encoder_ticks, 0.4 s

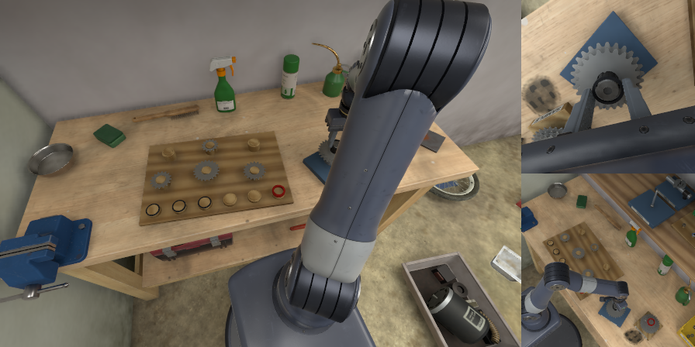R joints 36 31 89 0 59 -22, 417 -254 117, 1 0 -100, 23 97 0, 40. Torso joints 534. Camera 10 131 668, 55 -17 -82, -30 -95 0
2452,2400,3065,2051,2723,1792,40,534

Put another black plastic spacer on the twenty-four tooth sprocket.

2452,2410,3072,2051,2706,1792,34,534
